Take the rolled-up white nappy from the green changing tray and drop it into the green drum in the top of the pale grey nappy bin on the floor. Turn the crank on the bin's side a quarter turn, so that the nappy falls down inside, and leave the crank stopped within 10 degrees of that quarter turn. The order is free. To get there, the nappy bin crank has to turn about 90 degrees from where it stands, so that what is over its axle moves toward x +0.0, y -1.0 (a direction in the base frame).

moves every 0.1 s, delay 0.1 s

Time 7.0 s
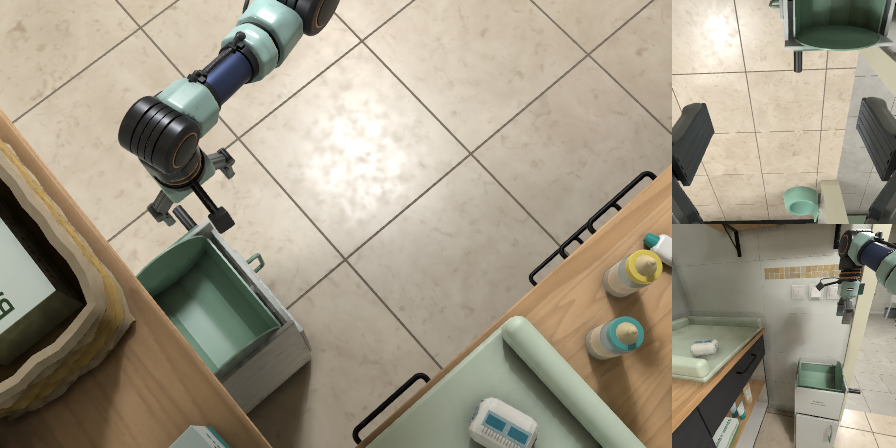C575 R446772336500600500425500434096e484737398

hold
B500495500
B500482500
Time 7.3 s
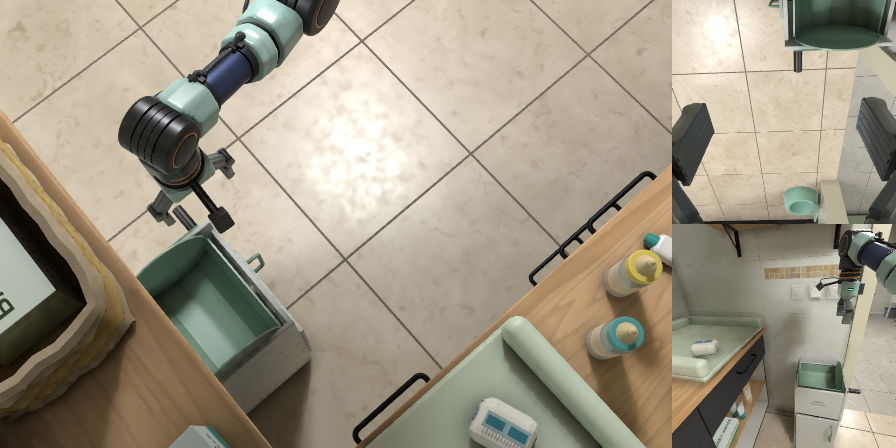C575 R446772336500600500424500434096e484737398

B500466500
B500454500
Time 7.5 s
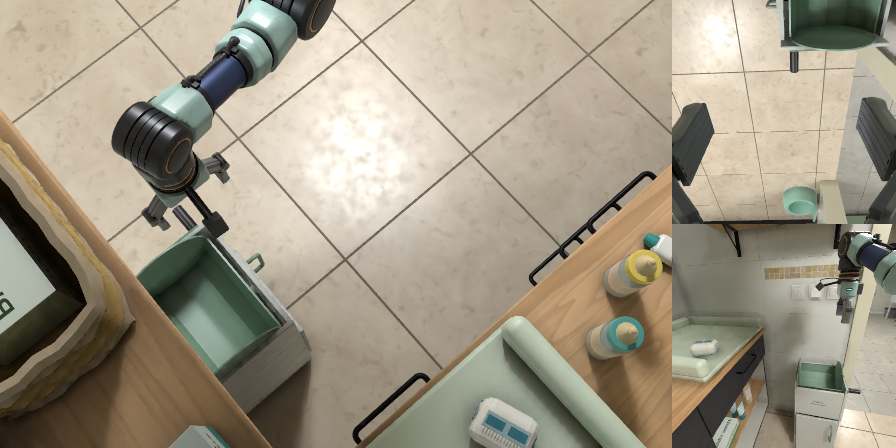C575 R443772333500600500424500434096e482737397

B500448500
B500450500
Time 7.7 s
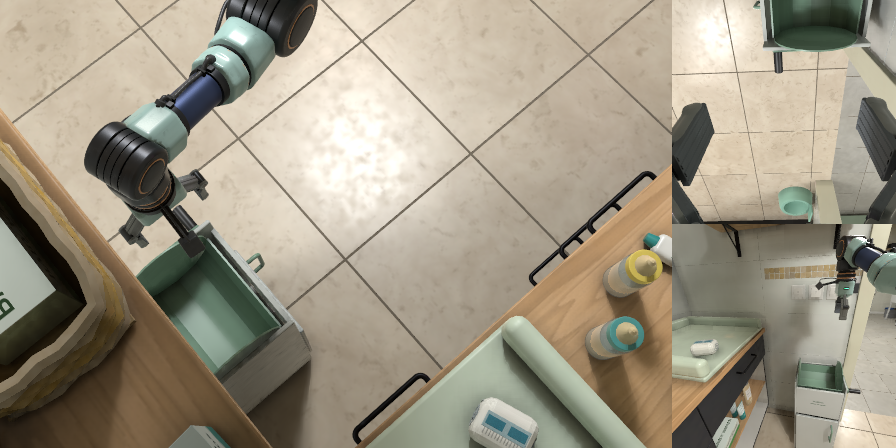C575 R435771326500600500424500434096e475737390

B500458500
B500474500
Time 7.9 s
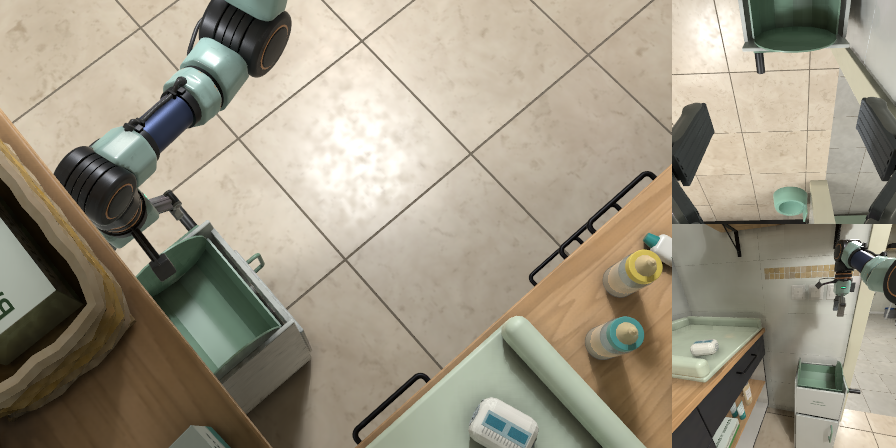C575 R426771319500600500424500434096e467737383

hold
hold
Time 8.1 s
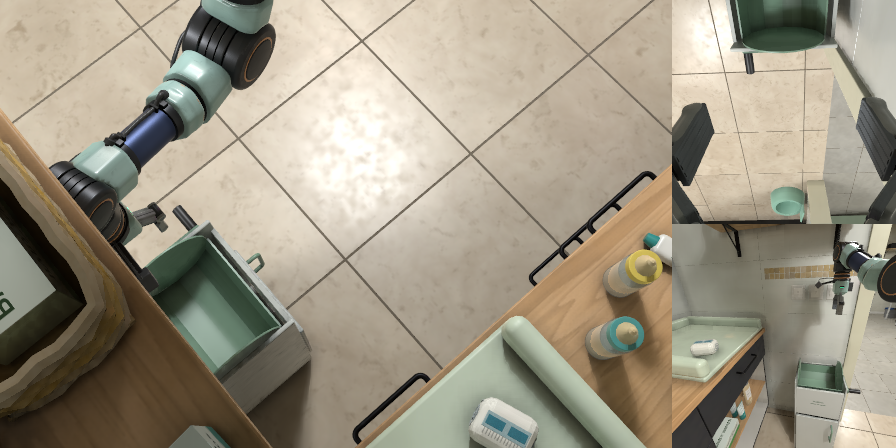C575 R423771316500600500424500434096e461737379

hold
hold
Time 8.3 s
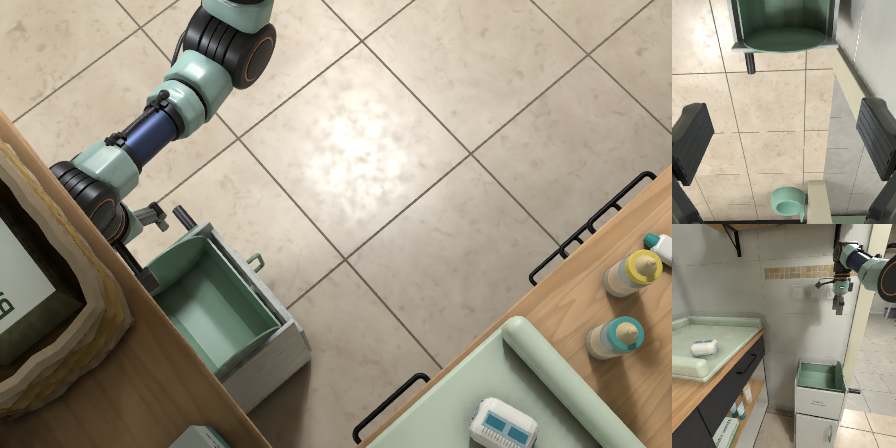C575 R424772317500600500425500434096e461737378

hold
hold
R512500494497499500500
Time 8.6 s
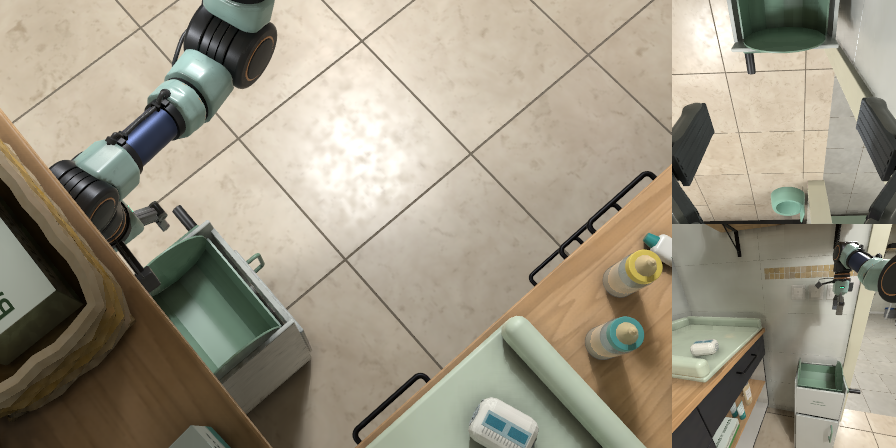C575 R424772317500600500425500434096e462737379

R526499488495498500500
R539499482493498500500
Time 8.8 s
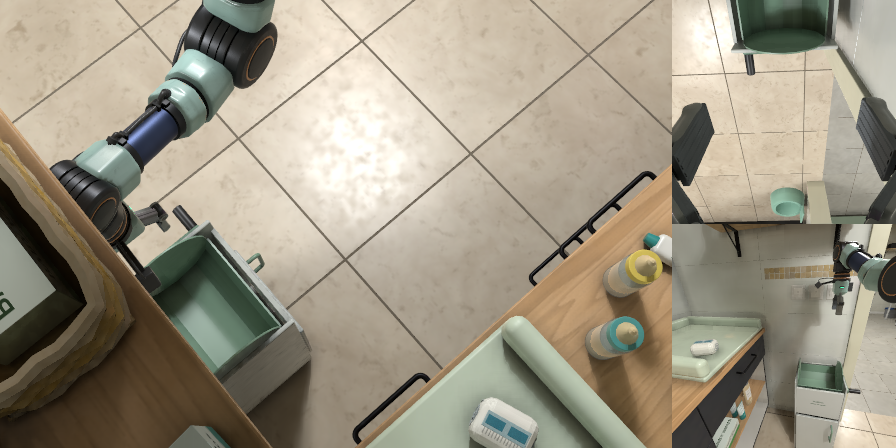C575 R425771316500600498425499434096e463737379

R545498478492498499500
R551498477494497497500
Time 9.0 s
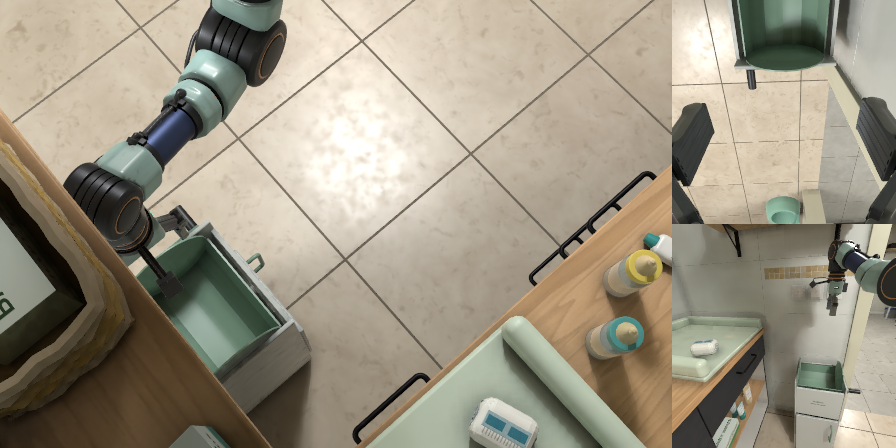C575 R433771312500600494426495433096e466739380

R551498476497496496500
R552498476499496495500
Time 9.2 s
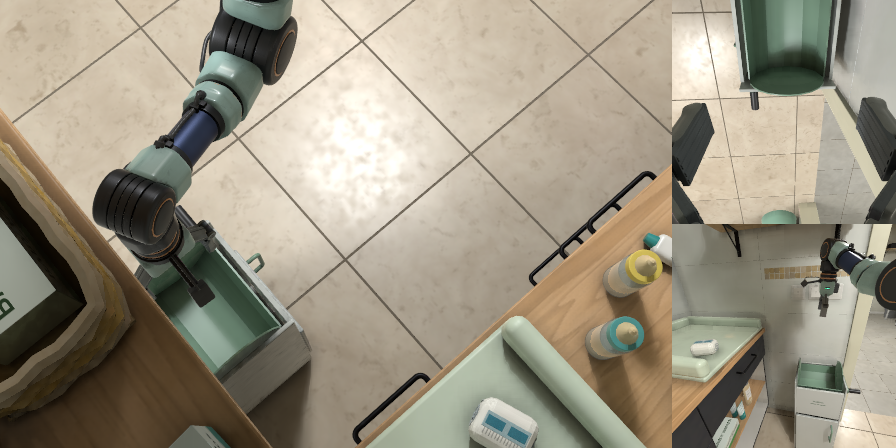C575 R444771307501599489427493432096e470740380

R552498477500496495500
R552498477502496495500
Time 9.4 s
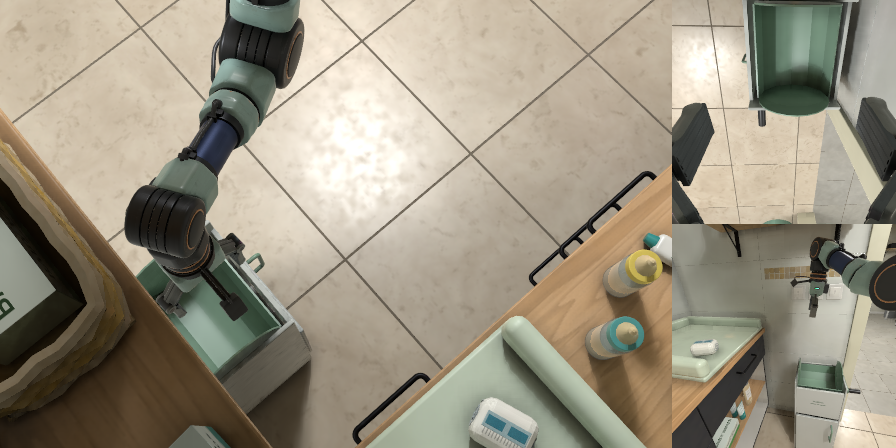C575 R455770302504599489429495430096e473739378

R552497476503496495500
R551495476501496495500
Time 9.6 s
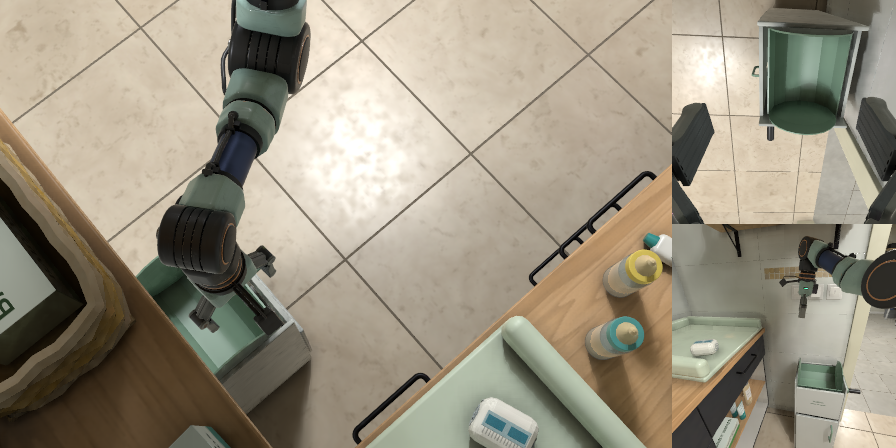C575 R466770298508599490431498428096e475738374

R551493477498496495500
R551491477497496495500
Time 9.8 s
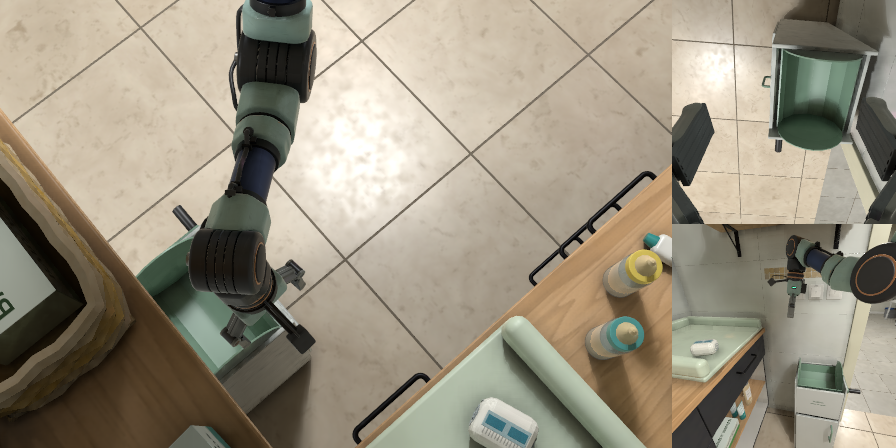C575 R477769292511599492433501426096e478735370

R551490476497496496500
R551487476496496496500
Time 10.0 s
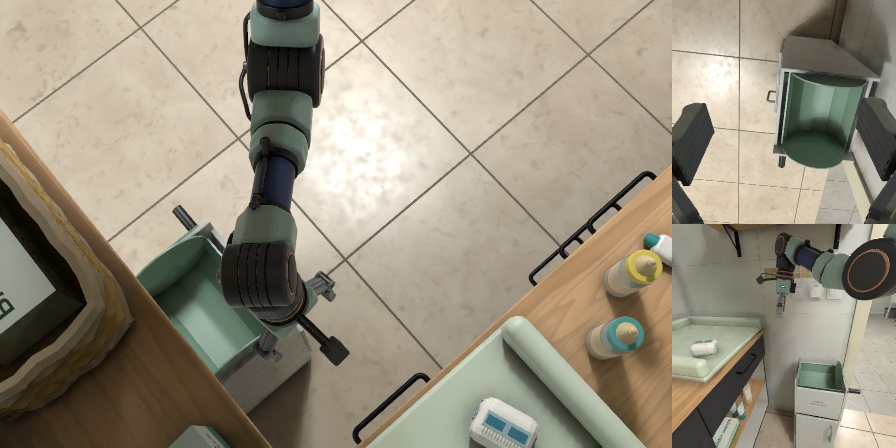C575 R487768288514599490435502424096e482733366

R551485477496496495500
R549484477496496495500
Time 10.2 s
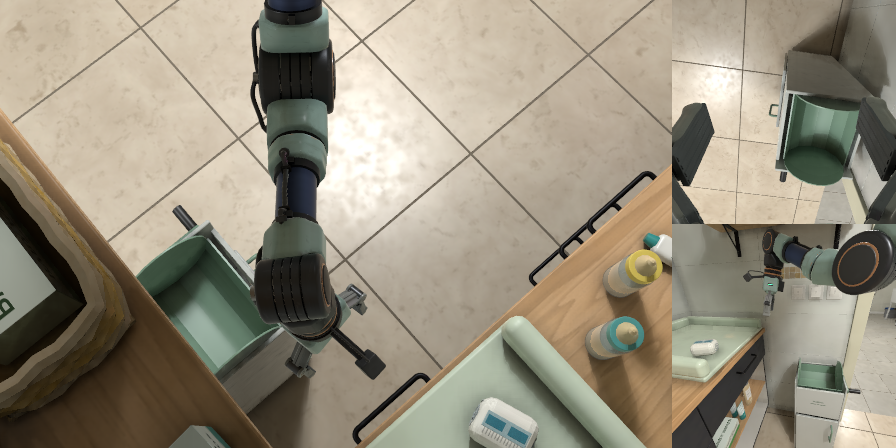C575 R498765283517598488437502422096e486731363

R549482476496496495500
R548480477496496495500
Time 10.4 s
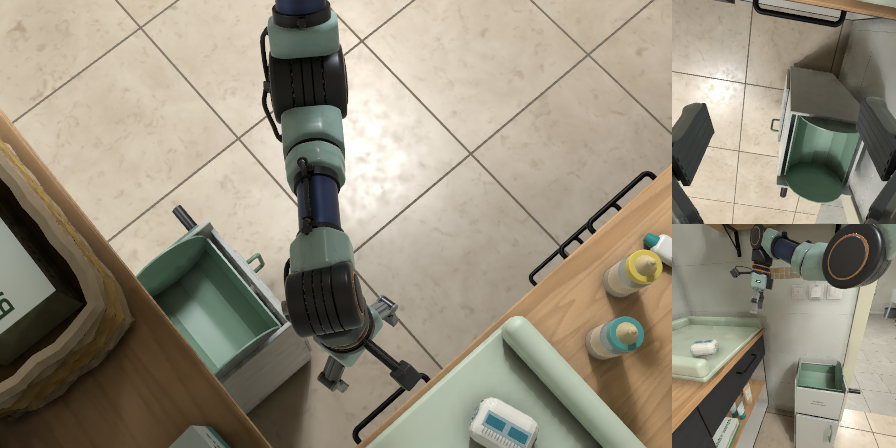C575 R509762278520597487440502420096e489728359

R547478478496495495500
R547476478496495495500
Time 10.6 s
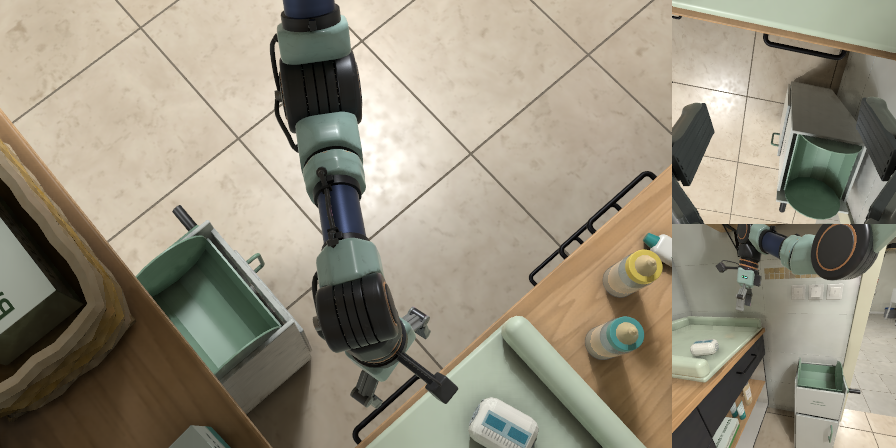C575 R519758273524596485442501418096e493724355

R546474478496495495500
R544473479496496495500
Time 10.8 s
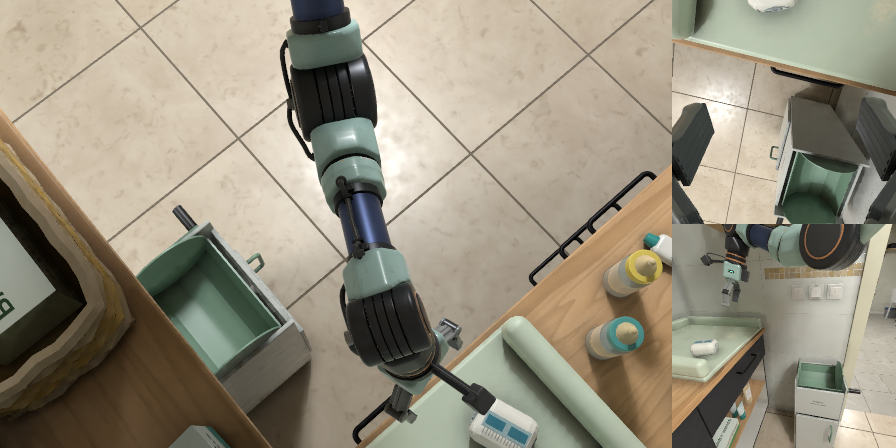C575 R529753269527595484445501416096e497719350

R540473481496496496500
R533477484497496496500
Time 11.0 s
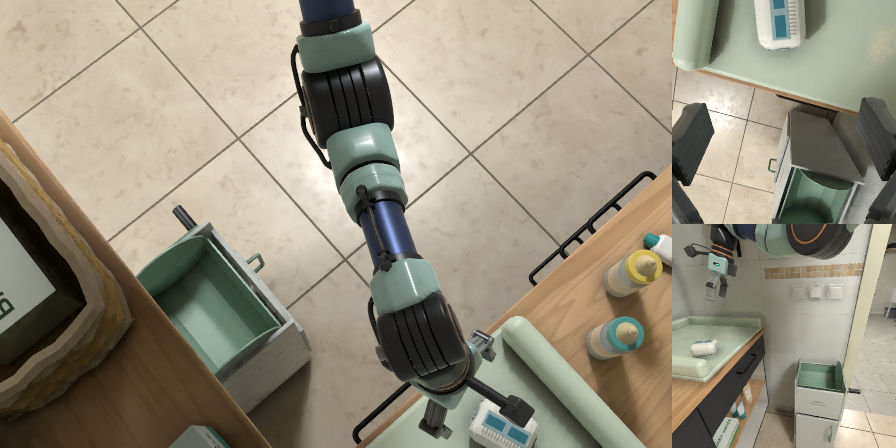C575 R539748265531593482448501415096e502713346

R525482488498497497500
R512490494
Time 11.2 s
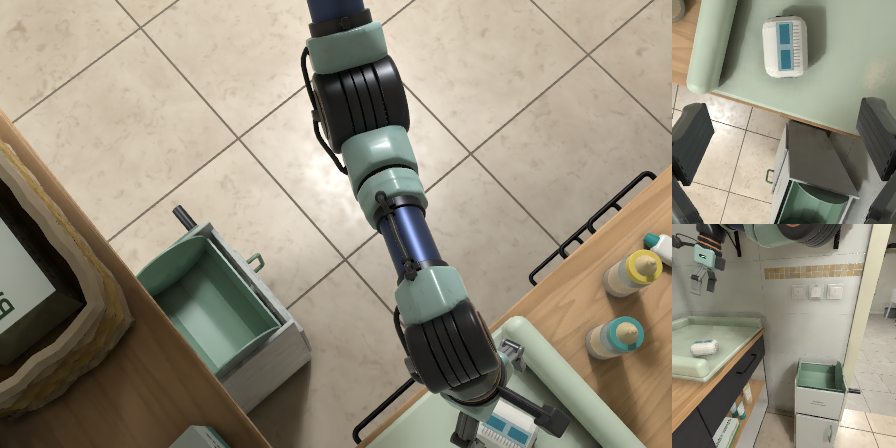C575 R547743261534592481451500413096e505707343

R504496498499500499500
R499500499
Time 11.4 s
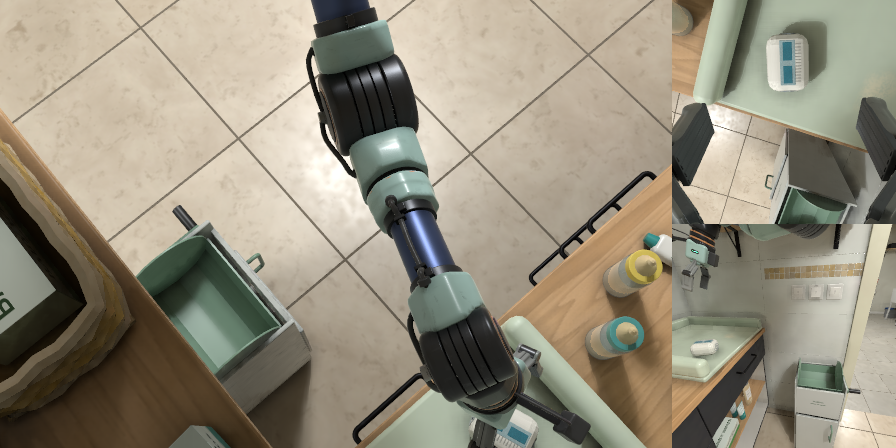C575 R550740260535592481452500412096e507705342

hold
hold
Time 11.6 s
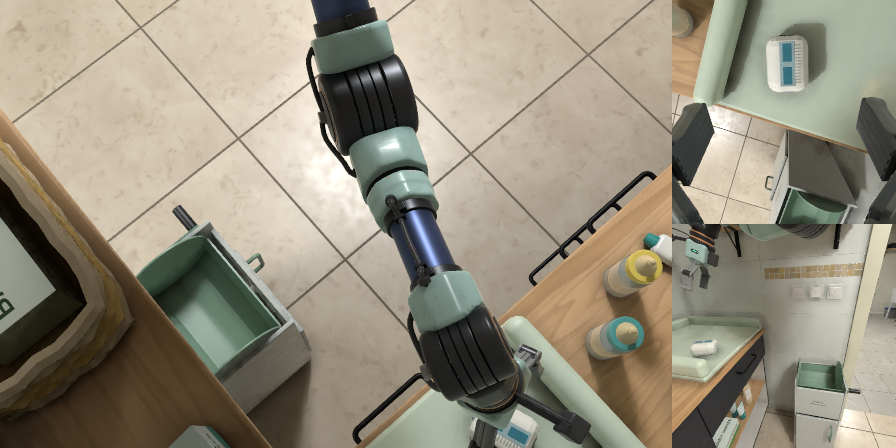C575 R550740260535591481452500413096e506705342

hold
R500503500e500504500
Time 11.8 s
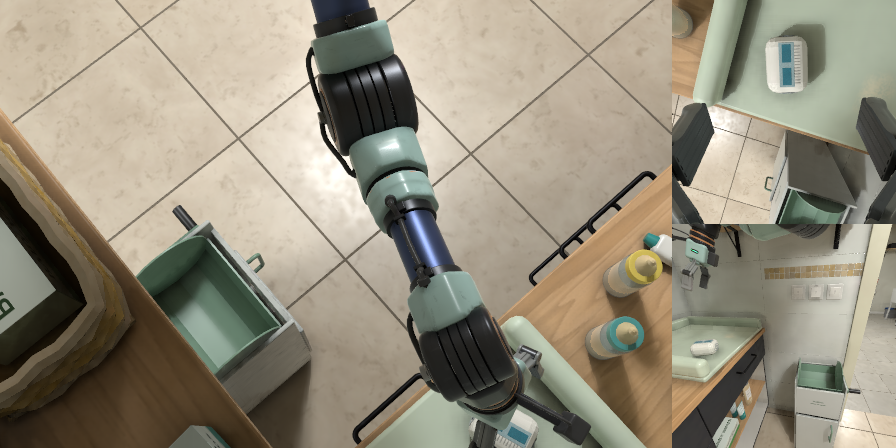C575 R550740260536591480452500413096e506705342

R500509500e500509500
R500515501e500515500
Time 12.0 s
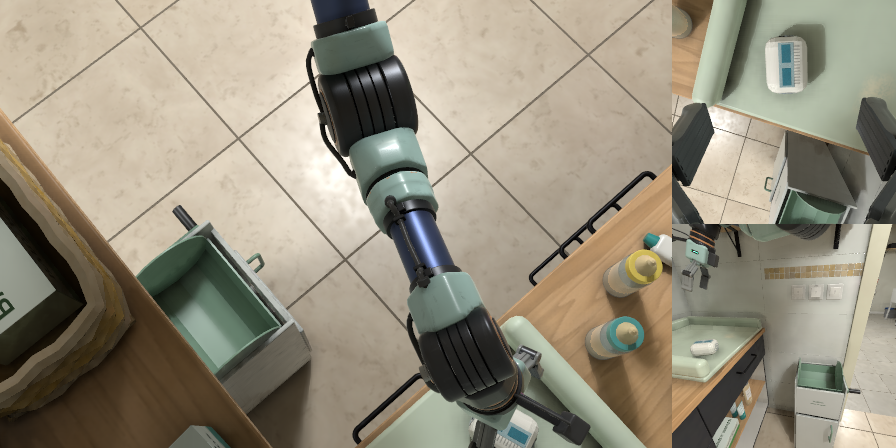C575 R550741260536591480452500413096e506705342

R500520500e500519500
R500525500e500522501
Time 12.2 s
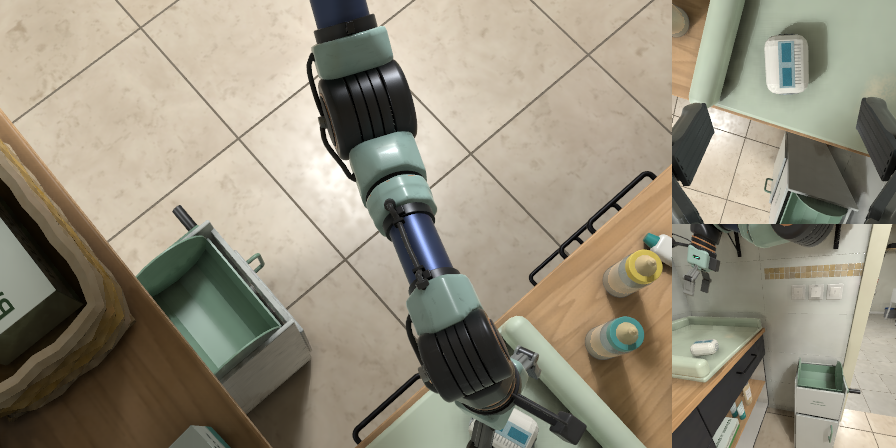C575 R550745260536591480452500413096e506708342

R500526500e500523501
R500524500e500522501
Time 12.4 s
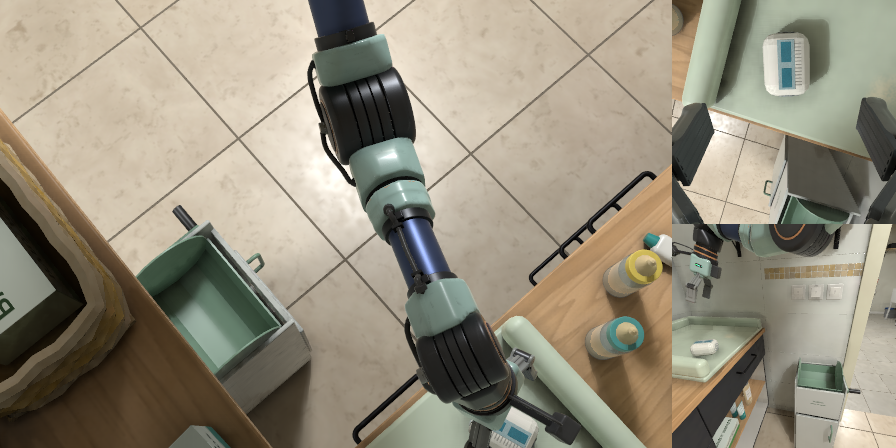C575 R550751260536591480452500413096e506713342

R500521500e500521500
R500521500e500521500
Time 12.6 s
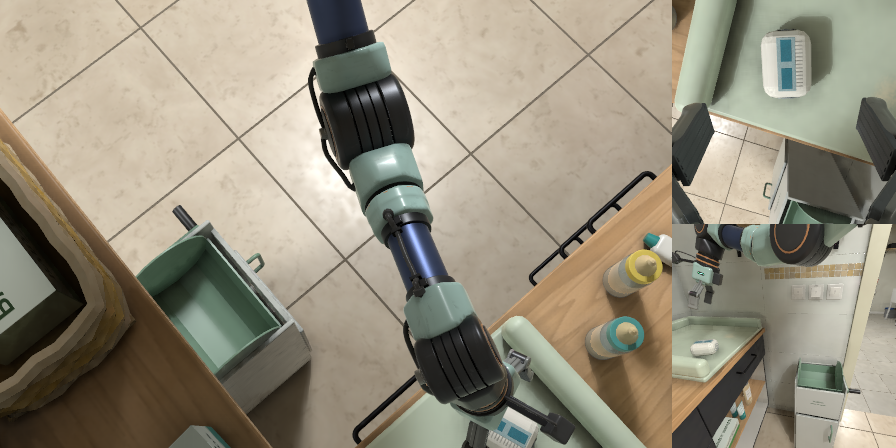C575 R550755259536591480452500413096e506718342

R500519500e500521500
R500521500e500522500
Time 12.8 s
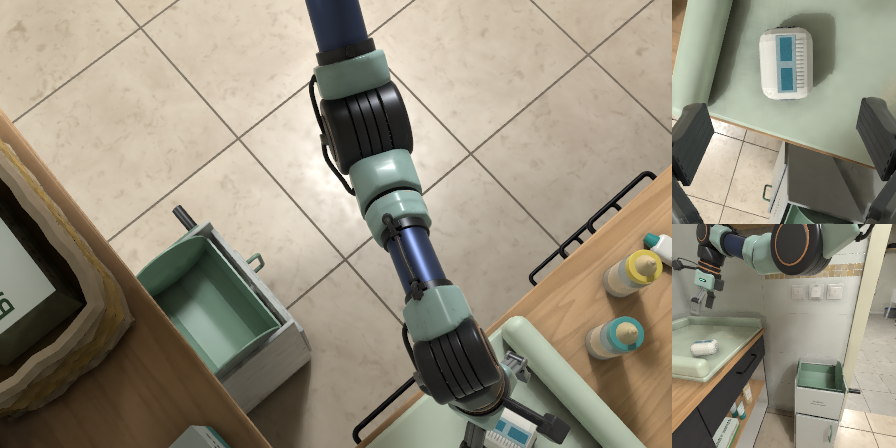C575 R550760260536591480452500413096e506722342

R500522500e500522500
R500522500e500522500
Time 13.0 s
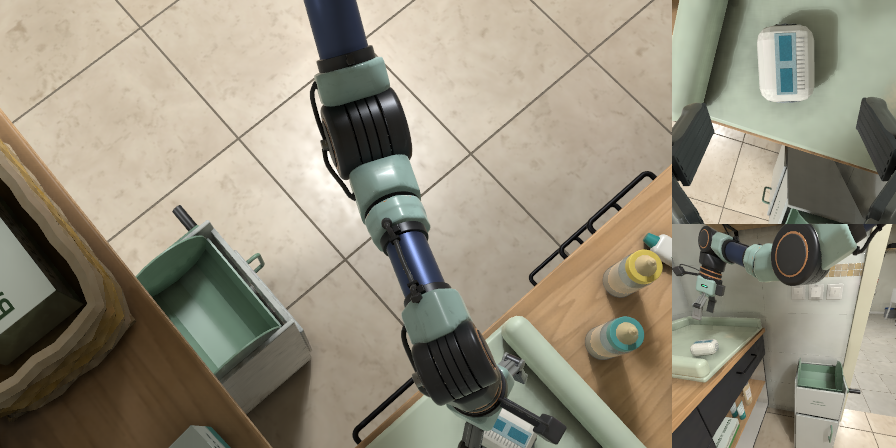C575 R550764259536591480452500413096e506727342

R500521500e500522500
R500522500e500522500
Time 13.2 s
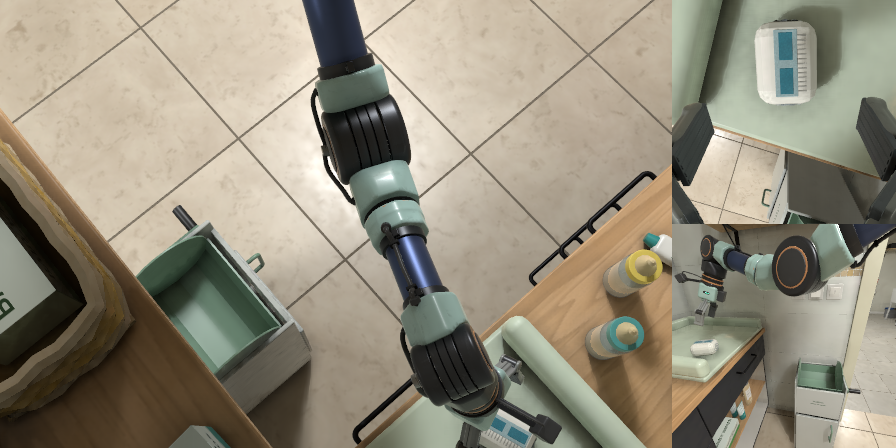C575 R550769259536591480452500413096e506731342

R500523501e500522500
R500520500e500521500
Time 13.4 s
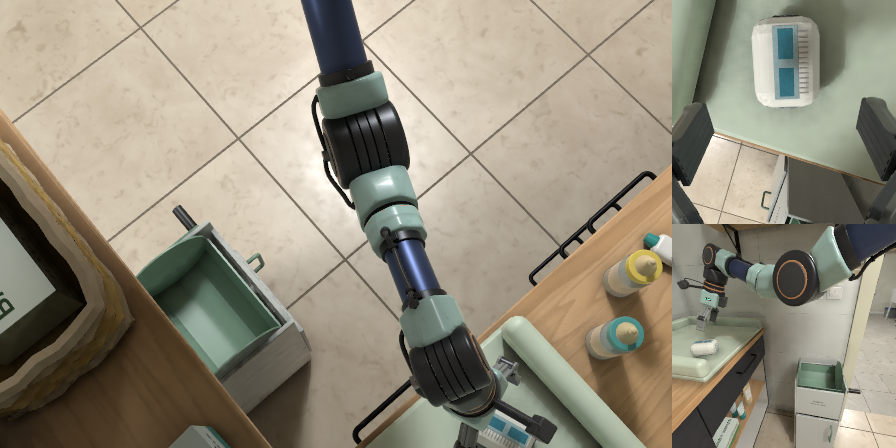C575 R550774260536591480452500413096e506736342

R500520500e500521500
R500518500e500521499
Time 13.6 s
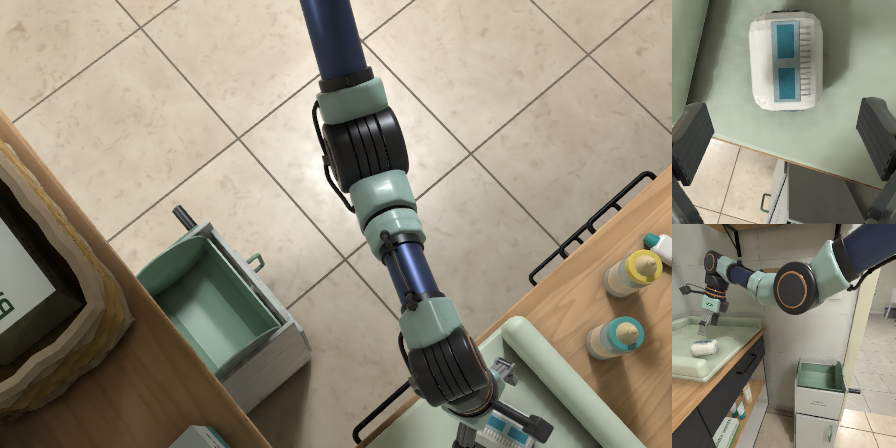C575 R550778260536591480452500413096e506741342

R500511500e500516499
R500505500
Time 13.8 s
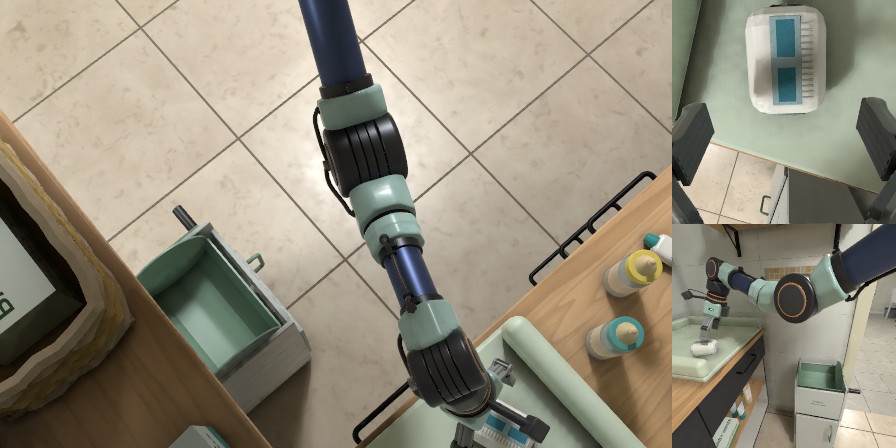C575 R550782260536591480452500413096e506745342

hold
hold
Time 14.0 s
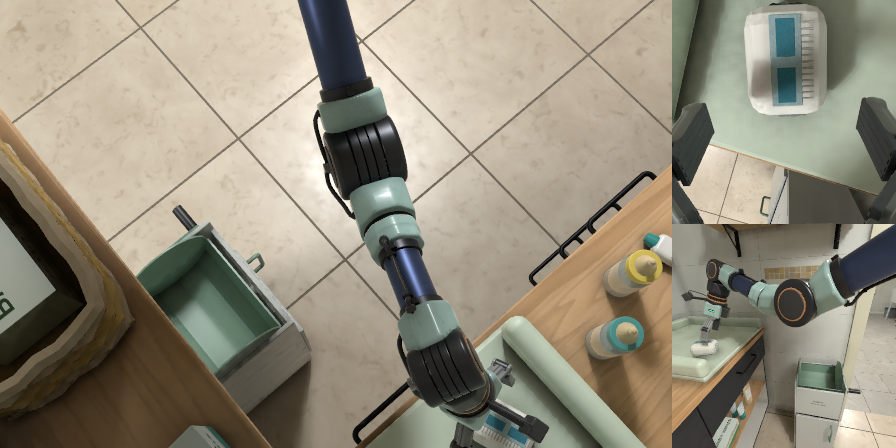C575 R550782260536591480451500413096e506748342

hold
hold
R505510496500500500488
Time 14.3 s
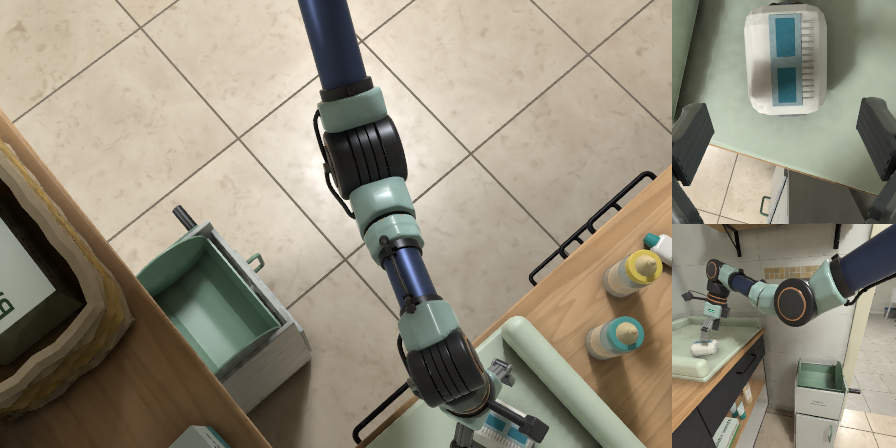C575 R550783260536591480452500413096e506747342

R511520493
R514525491
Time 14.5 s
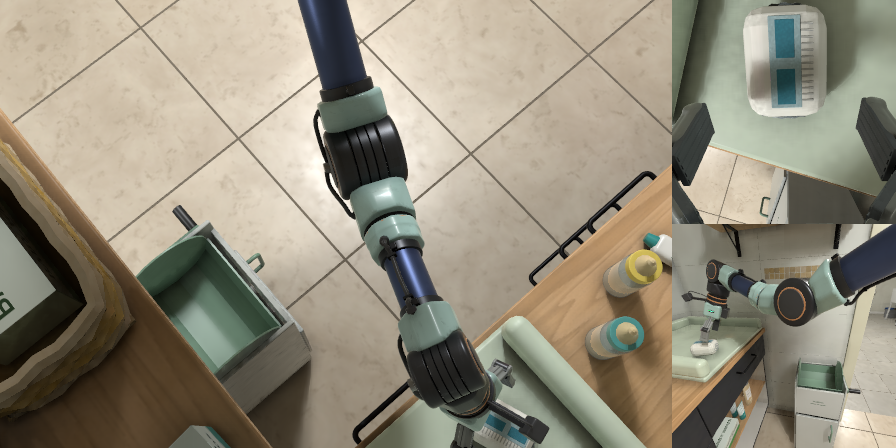C575 R550784259536591480452500413094e507747342

R515527490
R514524491
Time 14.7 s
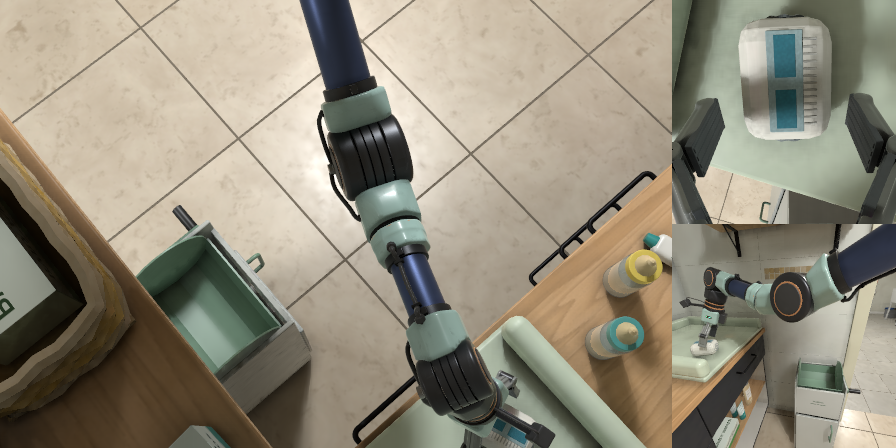C575 R554790257536591481452501412084e508744341

R511519493
R506511496
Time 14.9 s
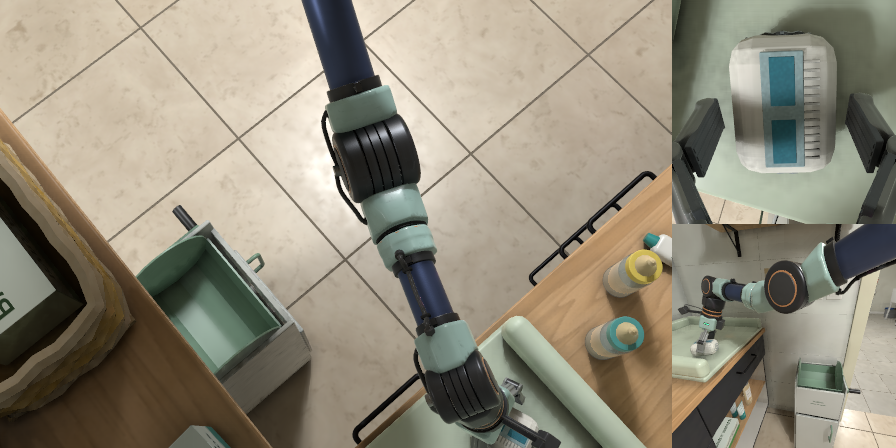C575 R557795255536592481452501412084e510739338

hold
hold
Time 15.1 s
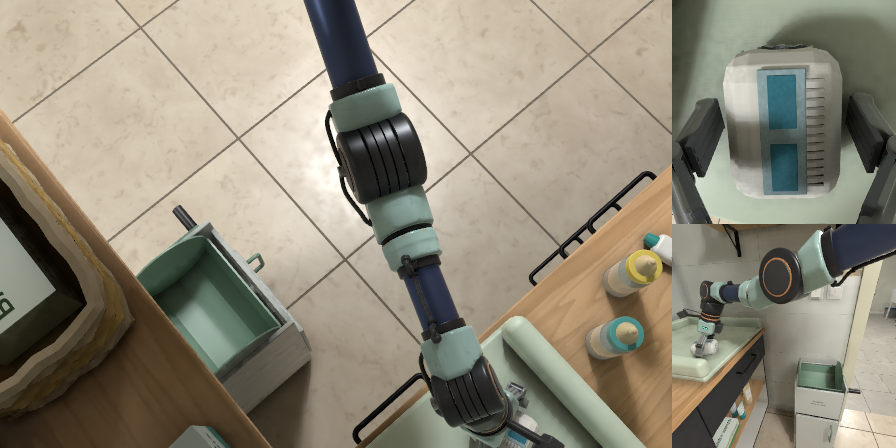C575 R558798254536591481452501412084e511735337

R500501500499500500460
R500501500500500500460
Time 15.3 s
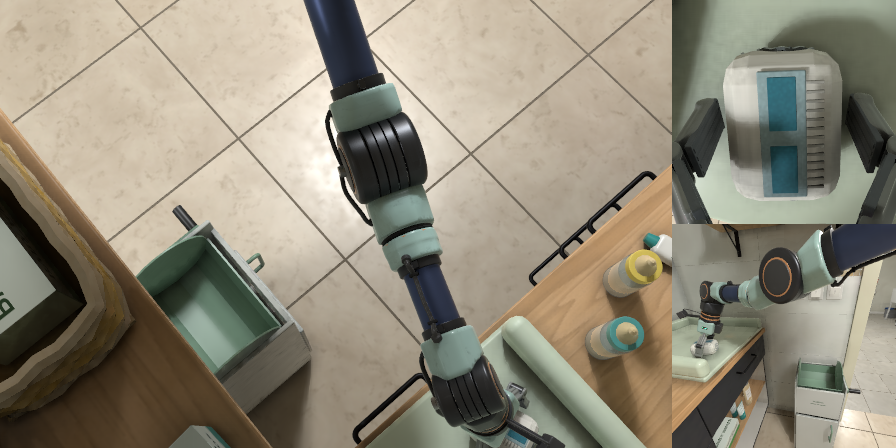C575 R558798254536591481452500412084e511735337

R500500500500500500460
R500499499500500500461
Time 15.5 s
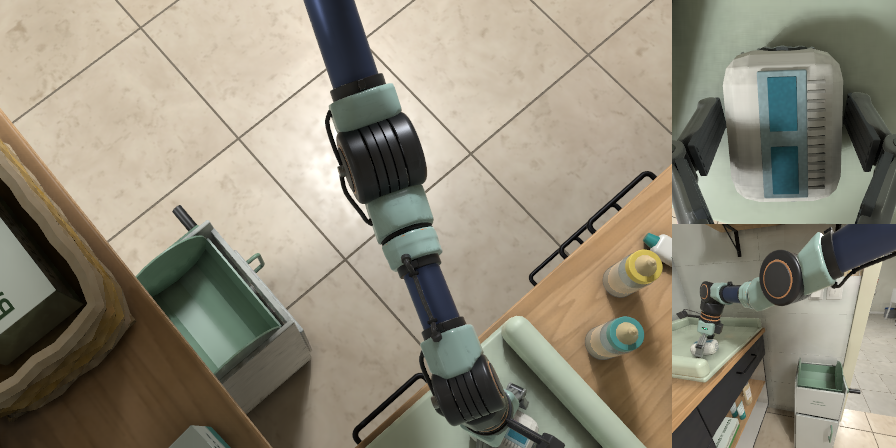C575 R558798255536591480452500412077e511736337

hold
hold
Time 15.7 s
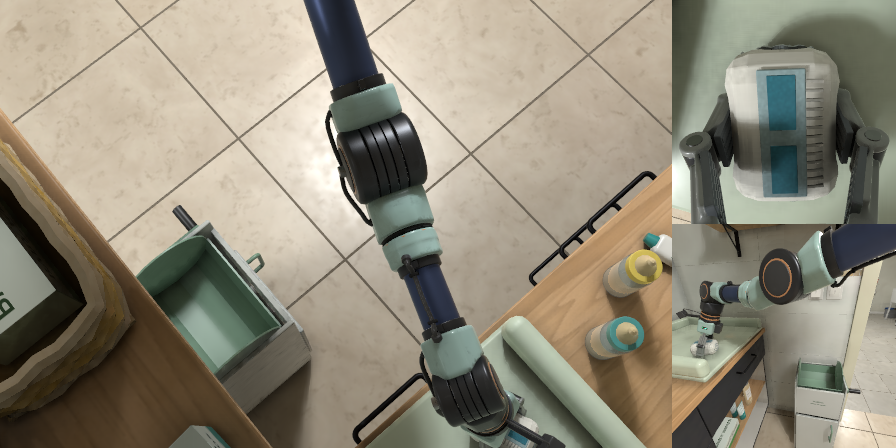C575 R558798254536591480452500412054e511735337

hold
hold
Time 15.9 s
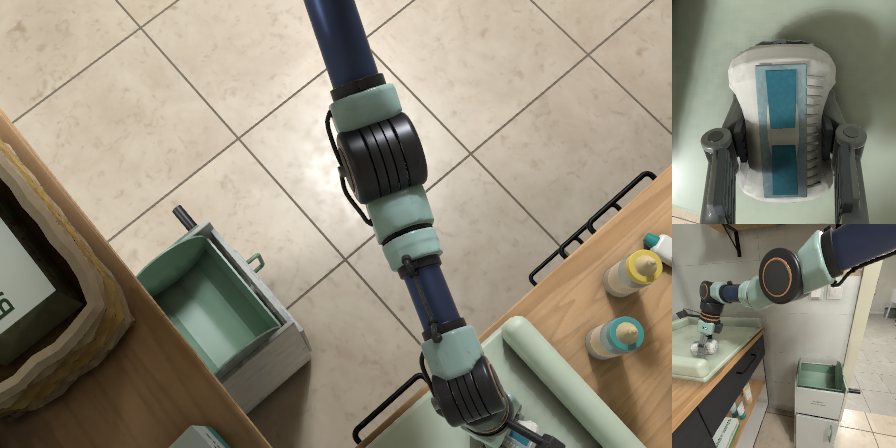C575 R558797254536591480452500412040e511735337

R500499500
R498489501
R494477503
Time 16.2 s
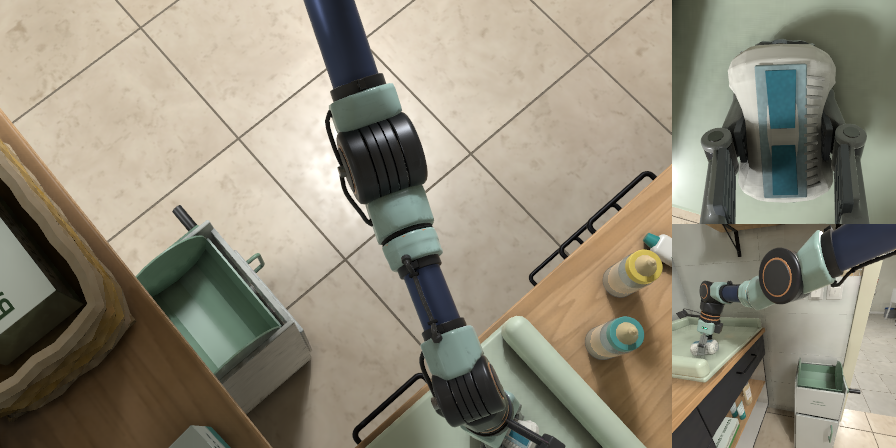C575 R558797254536591480452500412040e511735337

R484468507
R475466510
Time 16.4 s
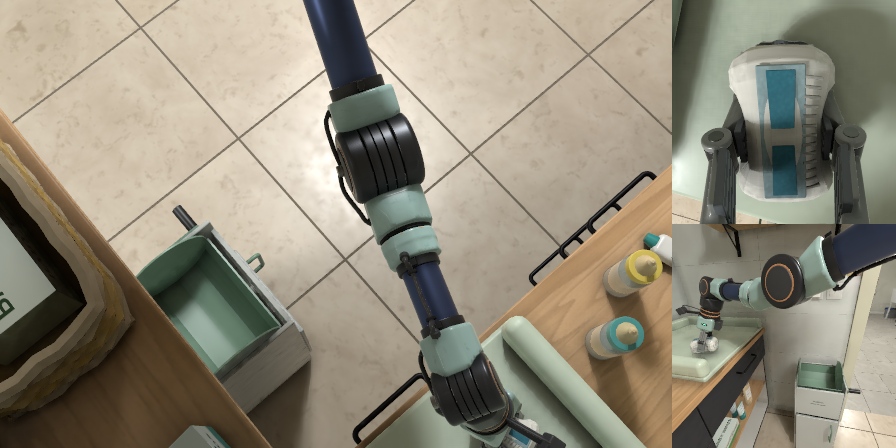C575 R557793255536591480452500412040e510739338

R470472513
R473482512
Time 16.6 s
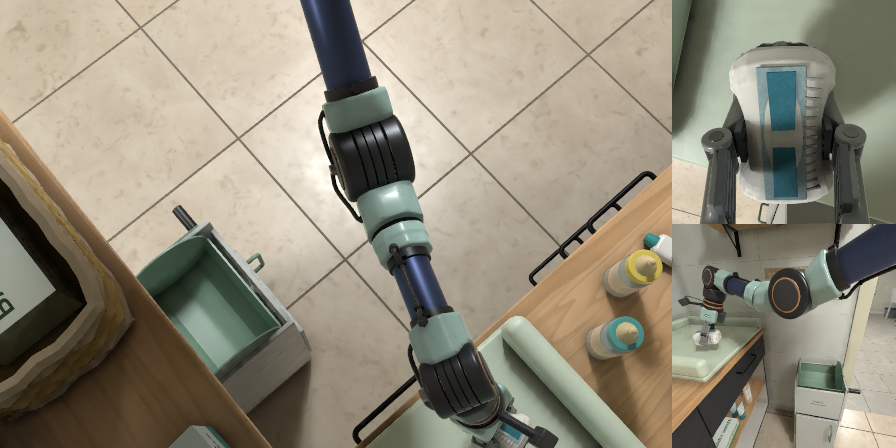C575 R552785257535591480451500413040e508744341

R483491508
hold
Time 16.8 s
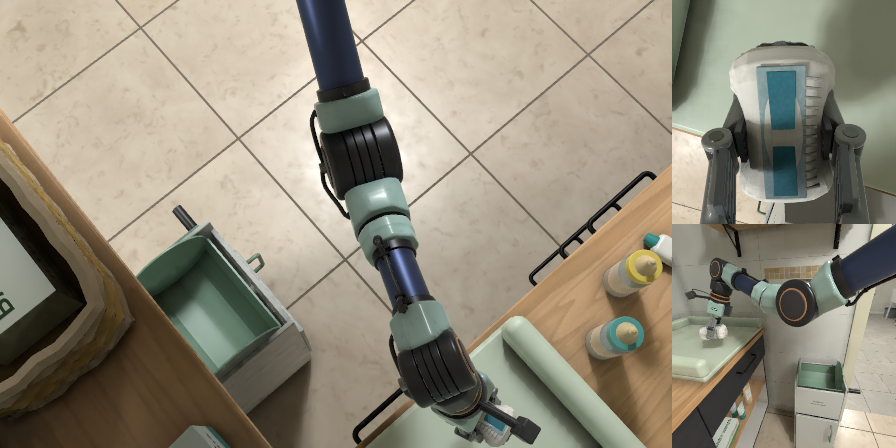C575 R546781260536591480451500413040e504749342

hold
hold
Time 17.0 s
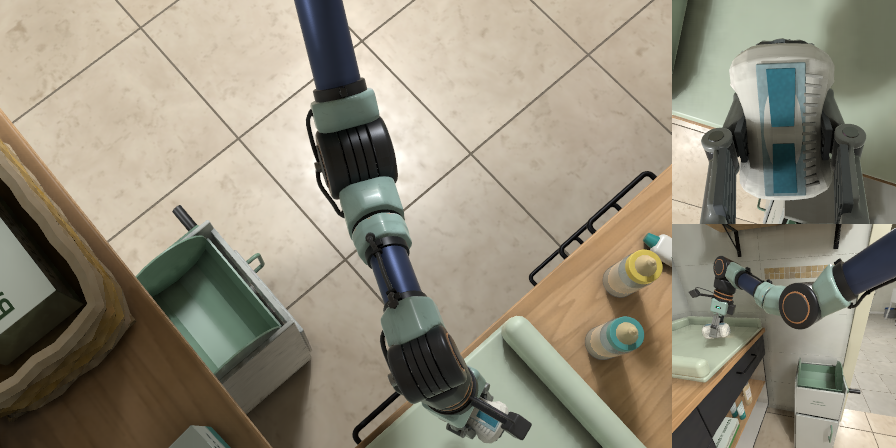C575 R544780260536591480452500413040e504749342

R488501504501501501500
R475501509502502502500
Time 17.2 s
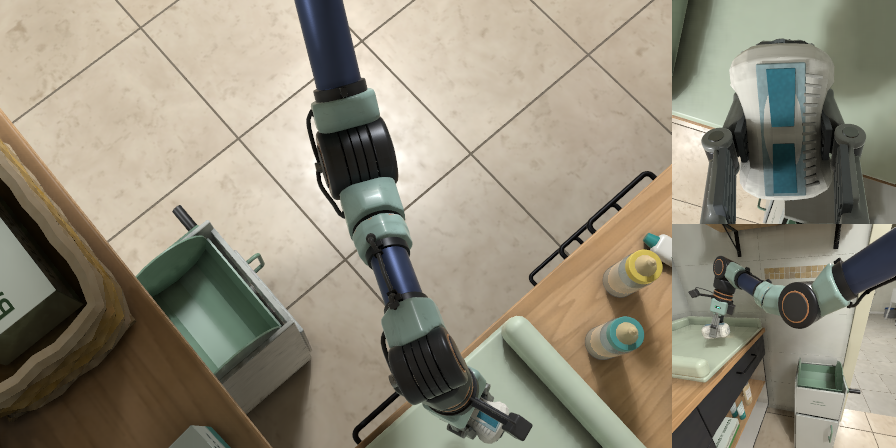C575 R544780260536591480452500412040e504749342

R462503515503503503500
R455503518503504504500
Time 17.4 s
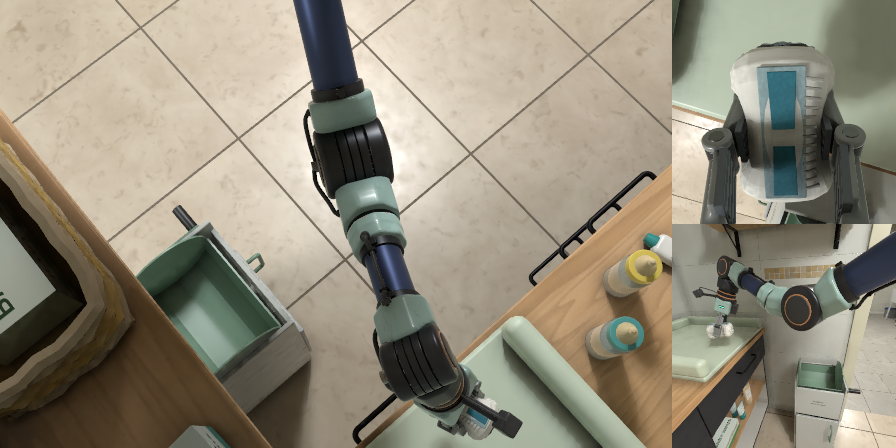C575 R539780262534592481450500413040e502751343

R451504519504505505500
R449505519504505505500
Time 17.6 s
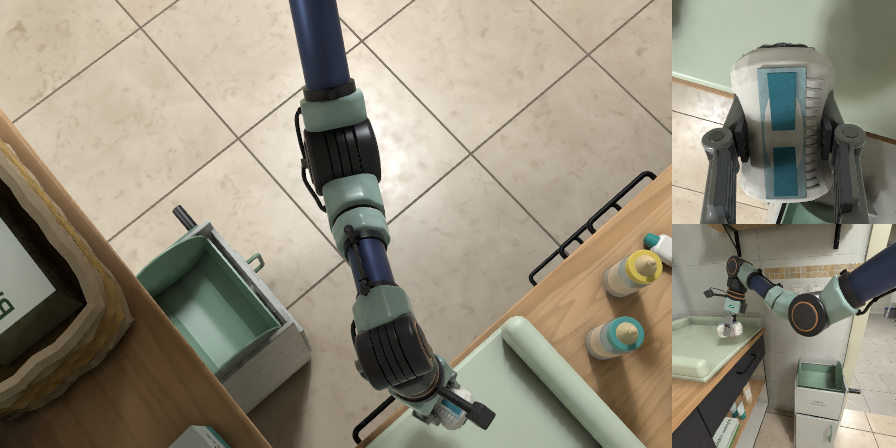C575 R530781266531593481448501415040e498756346

R449505519500505503500
R450506519495506501500
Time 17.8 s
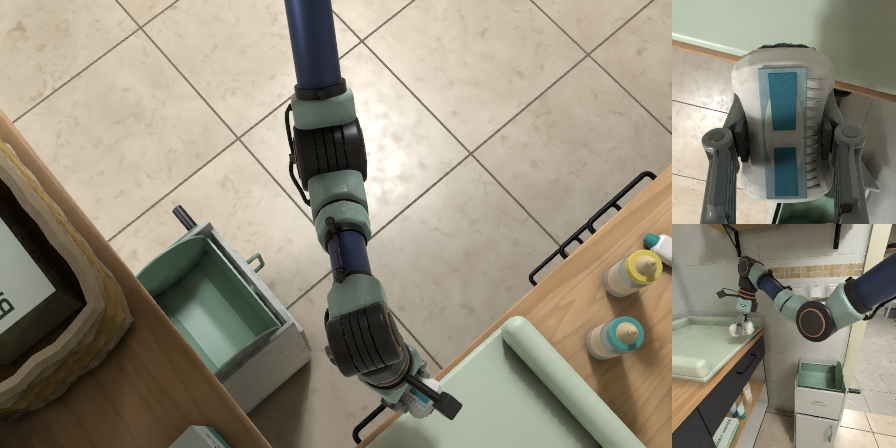C575 R519782270527595483444501417039e493760348

R450509519494507501500
R450511519495506503500
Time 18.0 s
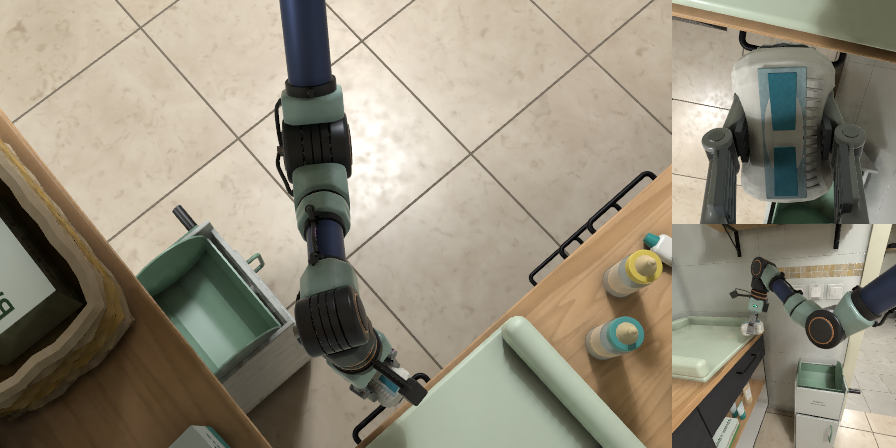C575 R509783273526594478441497419039e488765353

R452514518497505504500
R452517518499506505500
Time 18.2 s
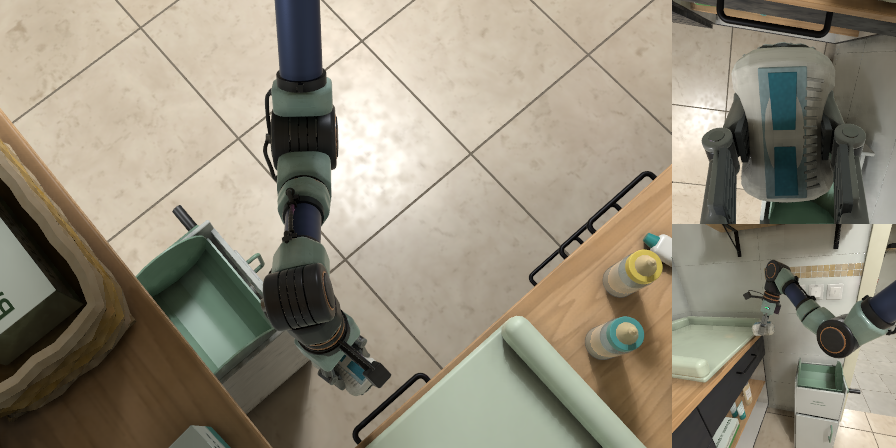C575 R498785277523593473437493422039e484770359

R453519518501505506500
R454522518503505506500
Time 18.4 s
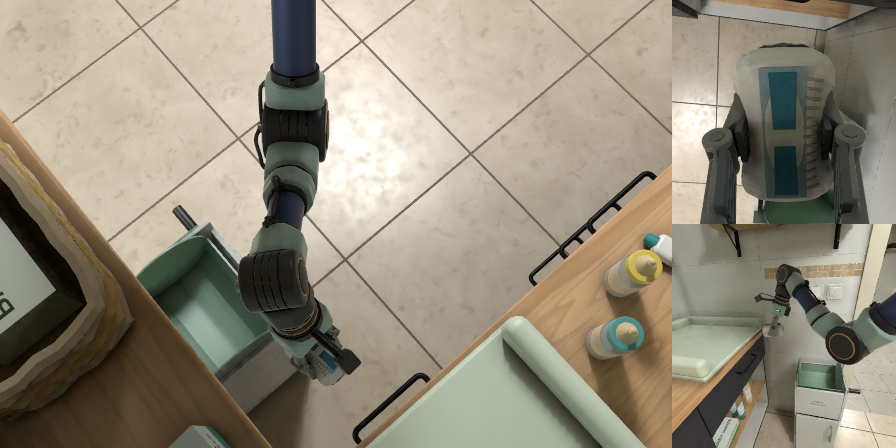C575 R488788281520594471434490425039e480774364

R455525517505504506500
R456528517508504506500
